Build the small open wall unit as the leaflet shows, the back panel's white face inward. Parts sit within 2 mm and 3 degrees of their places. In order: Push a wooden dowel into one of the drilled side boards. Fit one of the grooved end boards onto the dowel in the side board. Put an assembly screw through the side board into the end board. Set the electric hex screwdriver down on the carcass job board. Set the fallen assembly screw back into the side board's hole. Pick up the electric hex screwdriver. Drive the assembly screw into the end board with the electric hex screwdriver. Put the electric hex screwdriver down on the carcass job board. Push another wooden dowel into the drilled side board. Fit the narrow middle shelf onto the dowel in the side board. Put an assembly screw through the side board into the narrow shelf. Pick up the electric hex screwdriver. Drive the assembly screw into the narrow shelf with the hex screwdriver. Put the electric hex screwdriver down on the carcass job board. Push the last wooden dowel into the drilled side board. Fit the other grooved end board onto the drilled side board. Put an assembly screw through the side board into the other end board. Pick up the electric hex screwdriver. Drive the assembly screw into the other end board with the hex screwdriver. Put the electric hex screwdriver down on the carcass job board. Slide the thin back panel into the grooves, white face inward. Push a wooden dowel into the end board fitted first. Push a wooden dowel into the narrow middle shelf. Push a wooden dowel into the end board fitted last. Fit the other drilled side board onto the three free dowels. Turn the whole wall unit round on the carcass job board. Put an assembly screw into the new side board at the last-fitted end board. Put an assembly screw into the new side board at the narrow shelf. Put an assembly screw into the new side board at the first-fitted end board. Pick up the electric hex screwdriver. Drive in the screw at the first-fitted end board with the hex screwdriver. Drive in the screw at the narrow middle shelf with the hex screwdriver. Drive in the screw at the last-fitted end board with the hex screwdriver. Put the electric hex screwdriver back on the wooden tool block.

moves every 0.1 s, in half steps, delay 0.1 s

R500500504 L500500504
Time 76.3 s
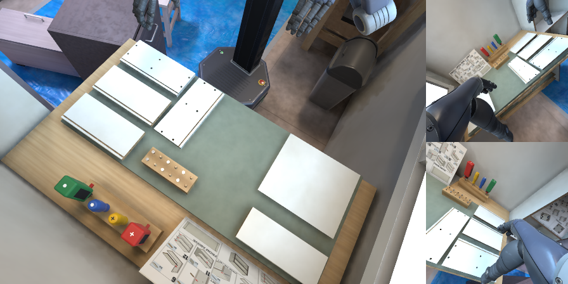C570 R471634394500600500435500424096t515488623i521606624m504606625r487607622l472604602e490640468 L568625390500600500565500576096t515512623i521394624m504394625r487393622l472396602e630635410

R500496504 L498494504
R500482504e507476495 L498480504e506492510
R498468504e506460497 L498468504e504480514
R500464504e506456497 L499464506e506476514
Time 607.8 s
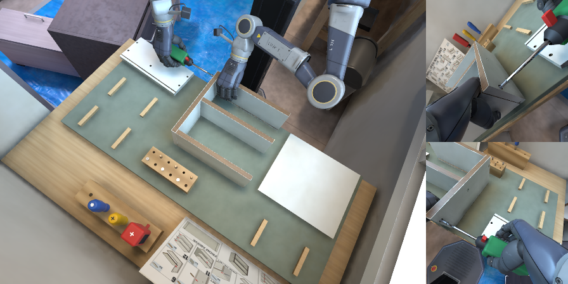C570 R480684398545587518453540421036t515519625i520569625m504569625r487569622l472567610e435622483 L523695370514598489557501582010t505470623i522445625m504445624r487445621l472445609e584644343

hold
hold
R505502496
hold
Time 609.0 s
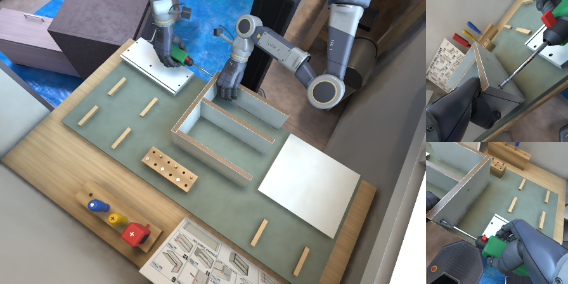C570 R480684397545588518454540421036t515518625i520569625m503569625r486569622l471567609e435622483 L523695370514598489557501582010t505470623i522445625m504445624r487445621l472445609e584644343

hold
R504502497
L493512505499502502500
hold
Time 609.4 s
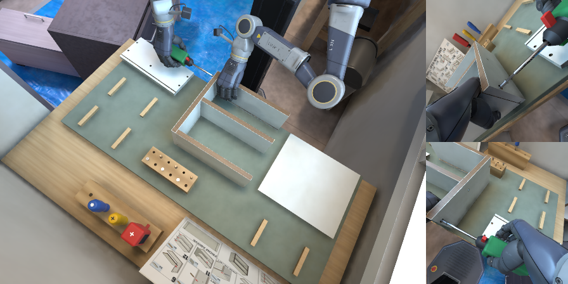C570 R480684397545588518454540421036t515518625i520569625m503569625r486569622l471567609e435623483 L523695370514598489557501582010t505470623i522445625m504445624r487445621l472445609e584644343

hold
R505500496 L492512507i498525487l502503499
hold
hold
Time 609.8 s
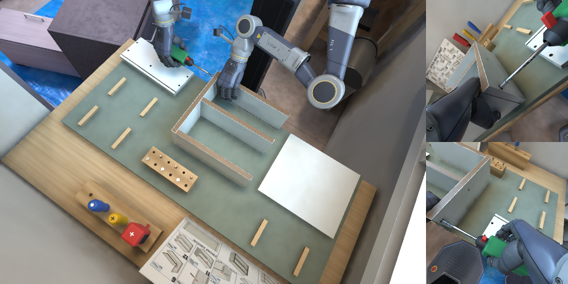C570 R480684397545588518453540421036t515518625i520569625m503569625r486569622l471567609e435623483 L523696370514598489557501582010t504470623i520445625m504445624r487445621l472445609e584644344

L493512505496502503500
hold
R505502496
hold
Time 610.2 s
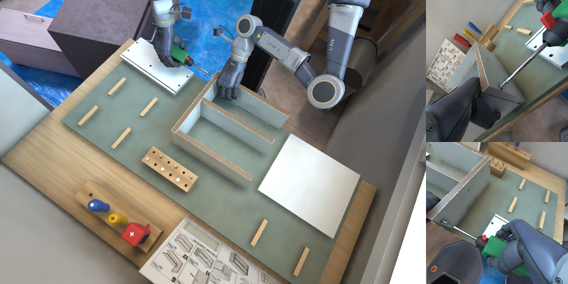C570 R481683397545588518453540421036t515518625i520569625m503569625r486569622l471567609e435623482 L523696370513598488556502583010t504470623i520445625m504445624r487445621l472445609e584644344

hold
hold
hold
R505502496 Li500524487l501502499
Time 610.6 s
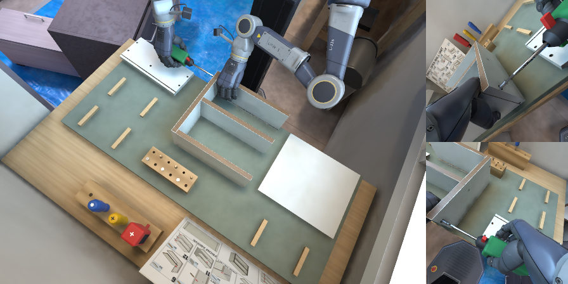C570 R481684397545588518453540421036t515518625i520569625m503569625r486569622l471567609e435623482 L523696370514598488556502583010t504470623i520445625m504445624r487445621l472445609e584644344

hold
hold
hold
hold
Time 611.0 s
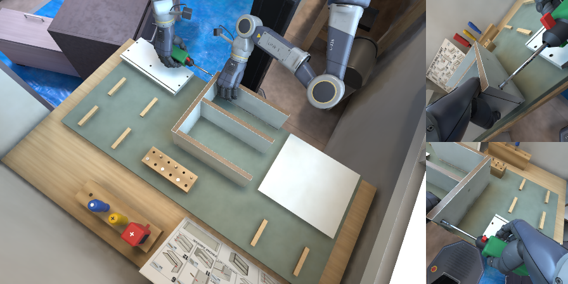C570 R481684397545588518453540421036t514518625i520569625m503569625r486569622l471567609e435623482 L523696370514598488556502583010t504470623i520445625m504445624r487445621l472445609e584644344

R505502496
hold
hold
R505500496
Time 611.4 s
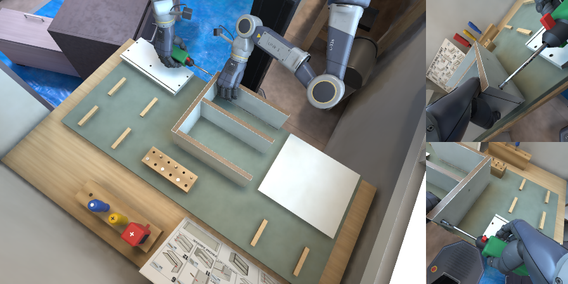C570 R481684397545588518453540421036t514518625i520569625m503569625r486569622l471567609e435623482 L523696370514598488556502583010t504470623i520445625m504445624r487445621l472445609e584644344

hold
hold
R505502496
hold
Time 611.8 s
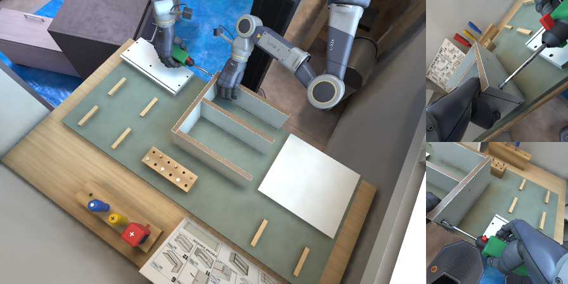C570 R481684397545588518453540421036t514518625i520569625m503569625r486569622l471567609e435623482 L523696370514598488556502583010t504470623i520445625m504445624r487445621l472445609e584644344

R506502497
hold
hold
hold
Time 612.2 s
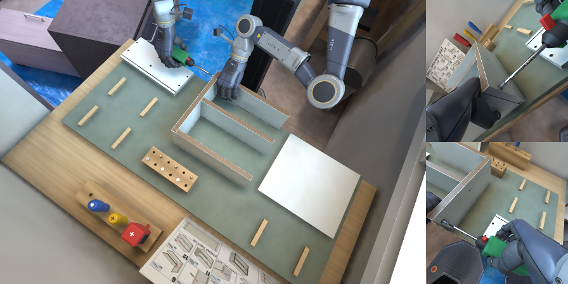C570 R481684397545588518453540421036t514518625i520569625m503569625r486569622l471567609e435623482 L523696370514598488556502583010t504470623i520445625m504445624r487445621l472445609e584644344

hold
hold
R505500496
Lt517453475m501511494l500502500
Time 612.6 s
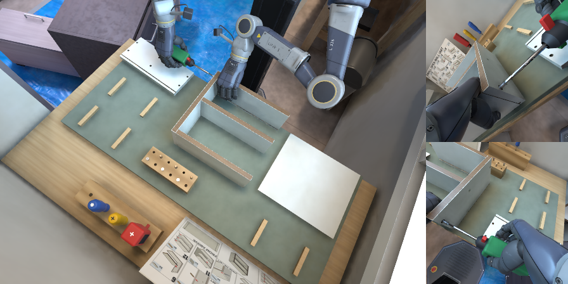C570 R481684397545588518453540421036t514518625i520569625m503569625r486569622l471567609e435623482 L523696370514598488556502583010t504470623i520445625m504445624r487445621l472445609e584644344

R505502496
hold
R505502496t509554474m501486496r501495499l502497500
L492512507499504502500
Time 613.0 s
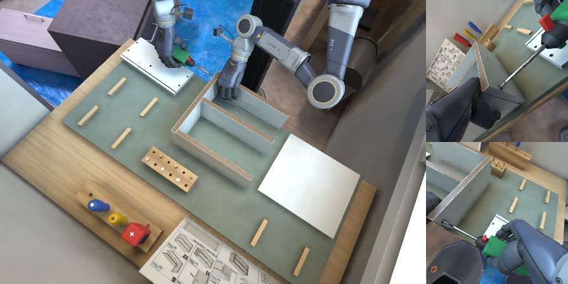C570 R481684397545588518453540421036t514518625i520569625m503569625r486569622l471567609e435623482 L523695370514598488556502583010t504470623i520445625m505445624r487445621l471445610e584644344

hold
R506500497
hold
hold
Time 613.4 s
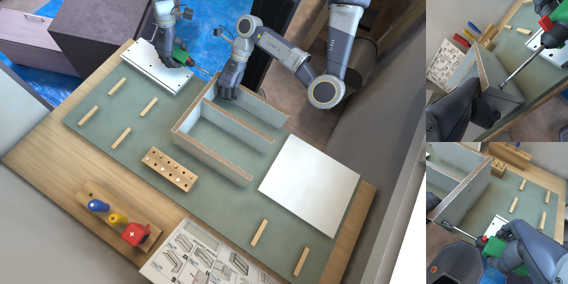C570 R481684397544588518453540421036t514518625i520569625m504569625r487569622l472567610e435623482 L523695370514598489557502582010t504470623i520445625m505445624r487445621l471445610e584644343

R505502494
hold
hold
hold
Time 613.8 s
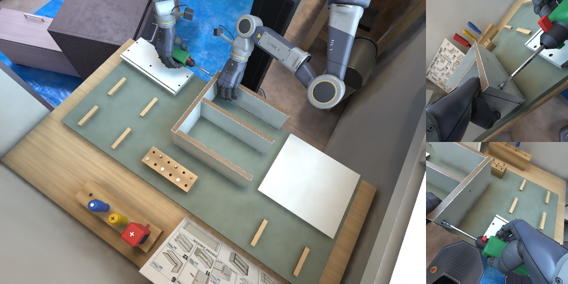C570 R482684397544588518453540421036t514518625i520569625m504569625r487569622l472567610e435623481 L523695370514598488557502582010t504470623i520445625m505445624r487445621l471445610e584644343

hold
R506502497
hold
hold
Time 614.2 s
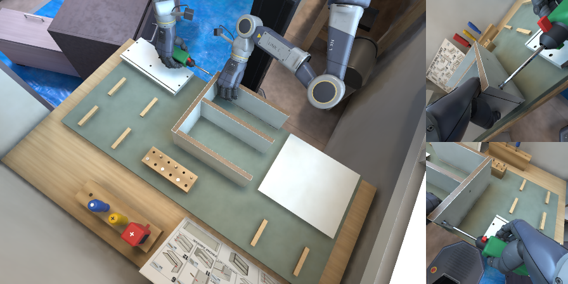C570 R482684396544588518453540421036t514518625i520569625m504569625r487569622l472567610e435624481 L523695370514598488557502582010t504470623i520445625m505445624r487445621l471445610e584644343

Rl500497499 Ll502502499
hold
R506500497
hold
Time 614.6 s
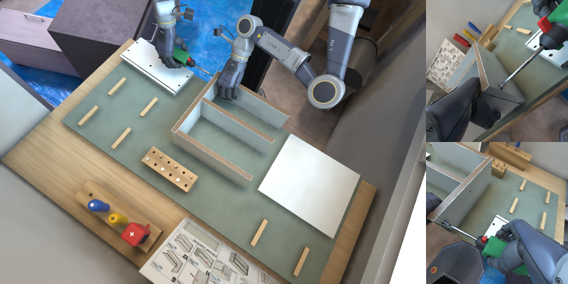C570 R482684396544588518453540421036t514518625i520569625m504569625r487569622l471567609e435624481 L523695370514598488557502582010t504470623i520445625m505445624r487445621l472445609e584644343

hold
hold
R505502496
hold
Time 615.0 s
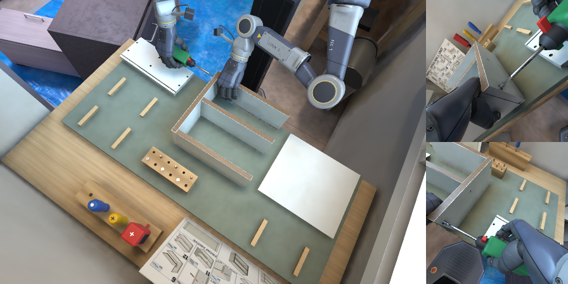C570 R482684396544588518453539421036t514518625i520569625m504569625r487569622l471567609e435624481 L523695370514598488557502582010t504470623i520445625m505445624r487445621l472445609e584644343

hold
R506502497
hold
Rt511554473i500475492
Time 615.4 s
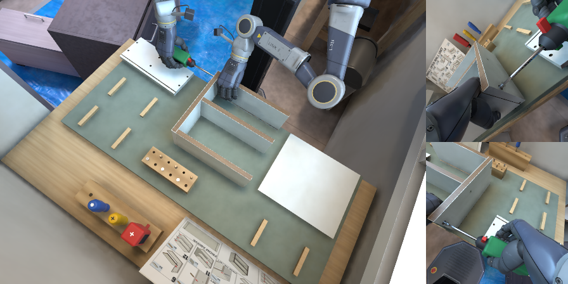C570 R482684396544588518453539421036t514518625i520569625m504569625r487569622l471567609e435624481 L523695370514598488557502582010t504470623i520445625m505445624r487445621l472445609e584644343

hold
hold
hold
hold
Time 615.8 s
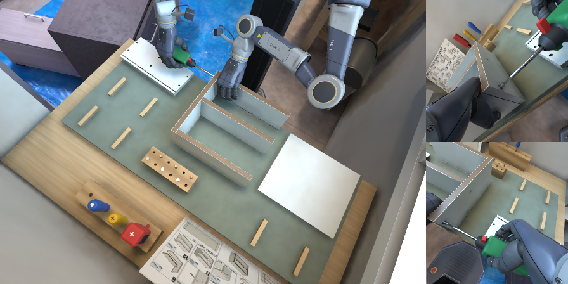C570 R482684396544588518453539421036t515518625i522569625m504569625r487569622l472567609e435624481 L523695370514598488557502582010t504470623i520445625m505445624r487445621l472445609e584644343

hold
hold
Ll500502499
hold
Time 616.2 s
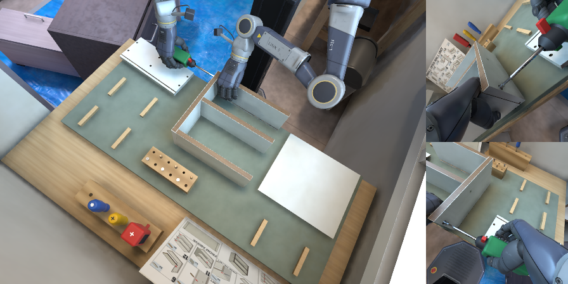C570 R482684396544588518453539421036t515518625i522569625m504569625r487569622l472567609e435624481 L523695370514598488557502582010t504470623i520445625m505445624r487445621l472445609e584644343

hold
hold
R505500496
hold
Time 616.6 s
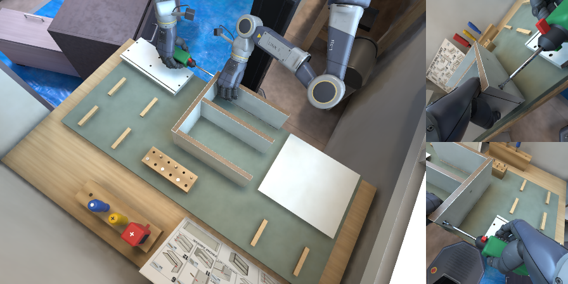C570 R482684396544588518453539421036t515518625i522569625m504569625r487569622l472567609e435624481 L523695370513598488557502582010t504470623i520445625m505445624r487445621l471445609e584644343

hold
R506502497
hold
hold
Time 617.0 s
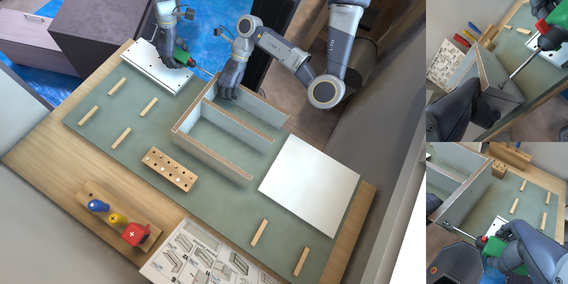C570 R482684396544588518453539421036t515518625i522569625m504569625r487569622l472567609e435624481 L523695370513598488557502582010t504470623i520445625m505445624r487445621l471445609e584644343

hold
hold
R506502497
hold
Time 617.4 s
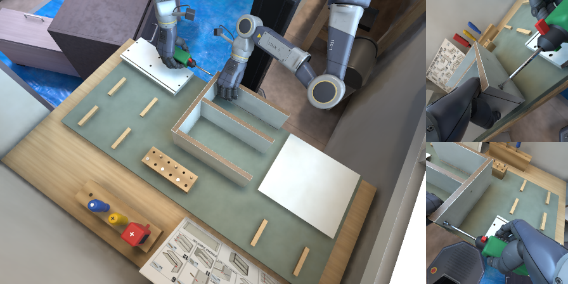C570 R482684396544588517453539421036t515518625i522569625m504569625r487569622l472567609e435624481 L523695370513598488557502582010t504470623i520445625m505445624r487445621l471445609e584644343

hold
R507500495
hold
Li499523488r501506498l502503500
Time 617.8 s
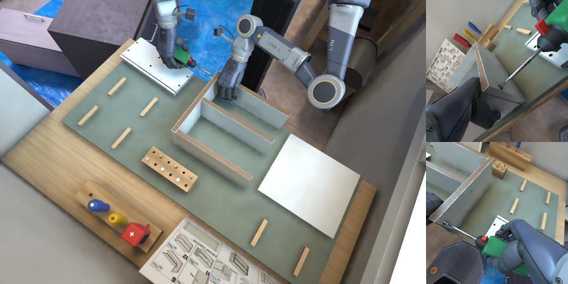C570 R483684396544588518453539421036t515518625i522569625m504569625r487569622l472567609e435624480 L523695370514598488557502582010t504470623i520445625m505445624r487445621l471445609e584644343

hold
R507502495
hold
hold
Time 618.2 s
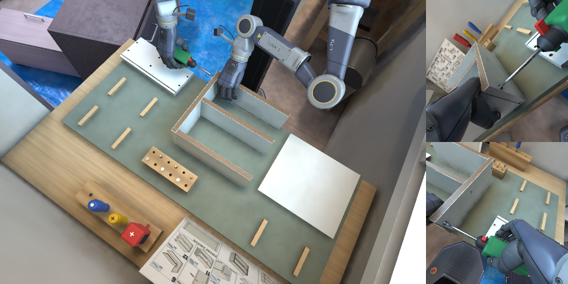C570 R483684396544588518453539421036t514518625i522569625m504569625r487569622l472567609e435624480 L523695370514598488557502582010t504470623i521445625m505445624r487445621l472445610e584644343

hold
hold
R509502496 L490512506
hold
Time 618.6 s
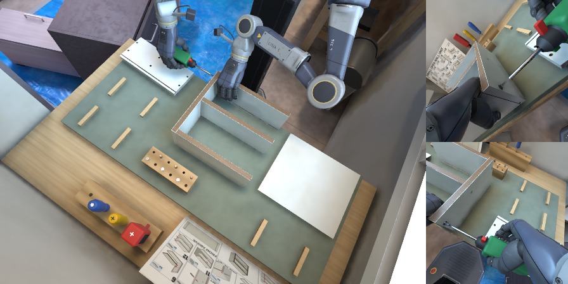C570 R483684396544588517453539421036t515518625i522569625m504569625r487569622l472567609e435624480 L523695370514598488557502582010t505470623i521445625m505445624r487445621l472445610e584644343

hold
hold
hold
R507500495
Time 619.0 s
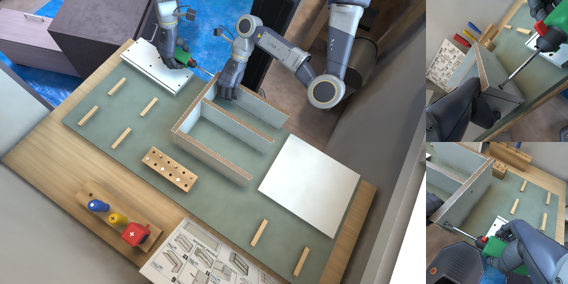C570 R483684396544588517453539421036t514518625i522569625m504569625r487569622l472567609e435624480 L523695370514598488557502582010t505470623i521445625m505445624r487445621l472445610e584644343

hold
R509502496
hold
hold
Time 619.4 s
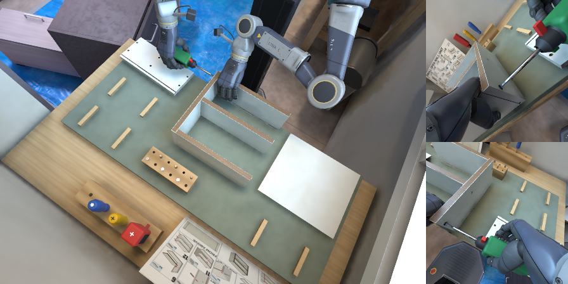C570 R483684395544588517453539421036t514518625i522569625m504569625r487569622l472567609e435625480 L523695370514598488557502582010t505470623i521445625m505445624r487445621l472445610e584644343

hold
R509500496
Rt511555472i498475491m500487496r501496500l501497500
hold
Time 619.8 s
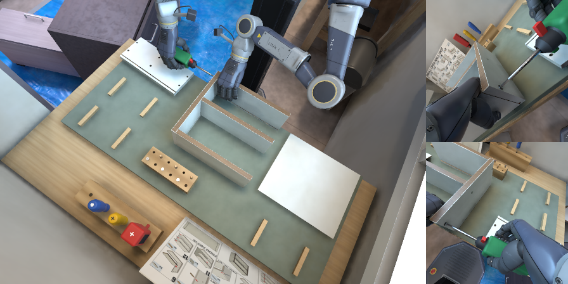C570 R483683395544588517453539421036t514518625i522569625m504569625r487569622l472567609e435625480 L523695370514598488557502582010t505470623i521445625m505445624r487445621l472445610e584644343

hold
R507502495r501494499
hold
hold
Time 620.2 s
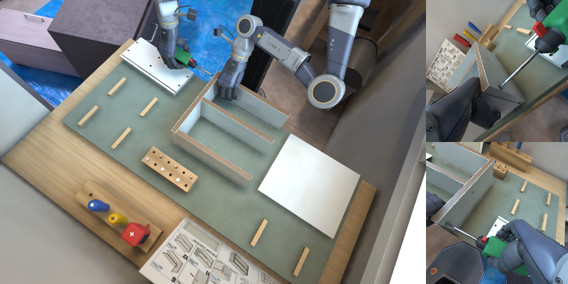C570 R484683395544588517453539421036t514518625i519569625m503569625r488569622l472567609e435625479 L523695370514598488557502582010t505470623i521445625m505445624r487445622l472445610e584644343

hold
hold
R506502497
hold
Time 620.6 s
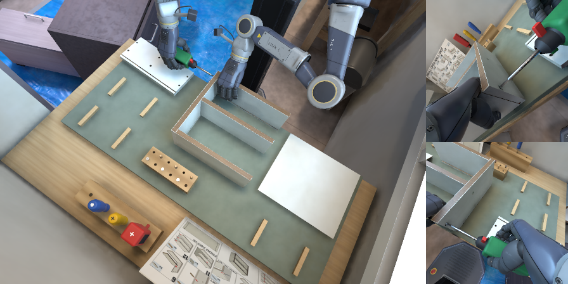C570 R484683395544588517453539421036t514518625i519569625m503569625r488569622l472567609e435625479 L523695370514598488557502582010t505470623i521445625m505445624r487445622l472445610e584644343

R506502497
hold
hold
hold
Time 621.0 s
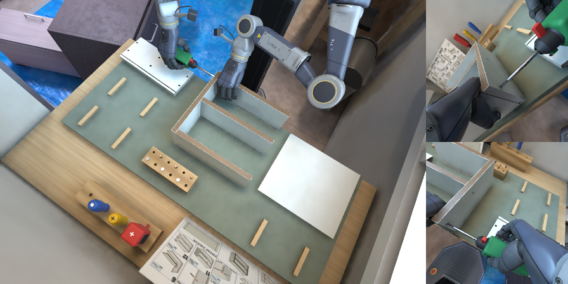C570 R484684395544588517453539421036t514518625i519569625m503569625r488569622l472567609e435625479 L523695370514598488557502582010t505470623i521445625m505445624r487445622l472445610e584644343

hold
hold
hold
hold
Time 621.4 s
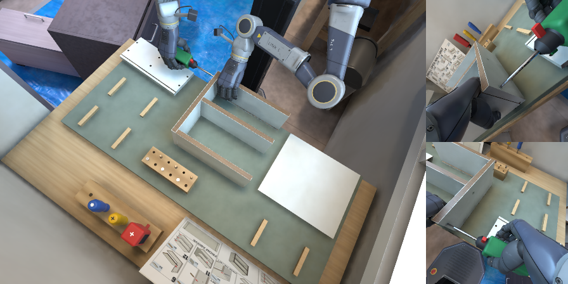C570 R484684395544588517453539421036t514518625i519569625m503569625r488569622l472567609e435625479 L523695370514598488557502582010t505470623i521445625m505445624r487445622l472445610e584644343

hold
R506502497
hold
hold
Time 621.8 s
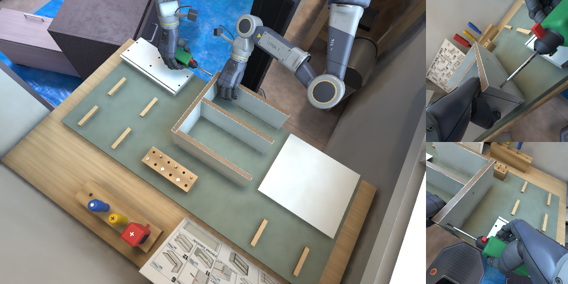C570 R484684395543588517453538421036t514518625i519569625m503569625r488569622l472567609e435625479 L523695370514598488557502582010t505470623i521445625m505445624r487445622l472445610e584644343

R507502495
Rt513555472i501476492m501487497r500494499l500498500
hold
R509500496
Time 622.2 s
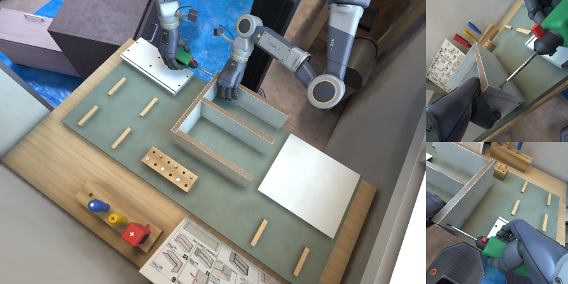C570 R484684395543589517453538421036t514518625i520568625m503569625r488569622l472567609e435625479 L523695370514598488557502582010t505470623i521445625m505445624r487445622l472445610e584644343

hold
hold
R510502494
hold
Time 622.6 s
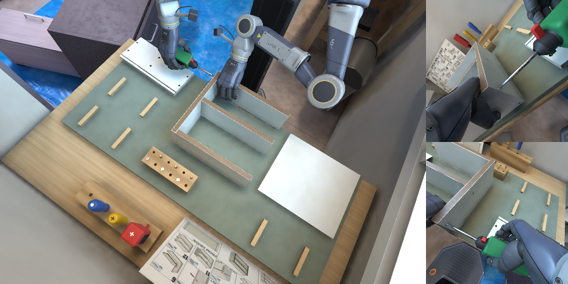C570 R484683395543589517453538421036t515518625i521568625m503569625r487569622l472567610e435625478 L523695370514598488557502582010t505470623i521445625m505445624r487445622l472445610e584644343

hold
hold
R508502497503500495500 L493510505499502502500
R504500500498500499500 L493508505
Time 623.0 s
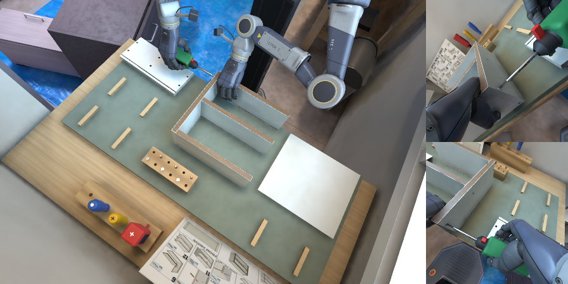C570 R484684395542589516453537420036t515518625i521568625m503570625r487570623l472568610e435625479 L523695370514598488557502582010t505470623i521445625m505445624r487445622l472445610e584644343

R502500501495502502500r500493498l500496499e498506487 L492506503
R499500502491502504500e500506491 L493502501498500499500
R497500501494502503500 L494500499
R494500499496502503500 L494500499
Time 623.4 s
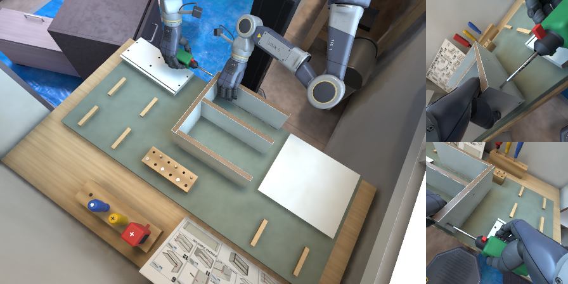C570 R484683395537592509451528417036t517519625i522569625m503569626r487569623l472567609e437625483 L524695370515598488556502583010t505470623i522445625m505445624r487445622l472445610e583644344

R493502501499502502500
R490504502
R484504505t508554473i498474491m501486495l501497500
R477504510
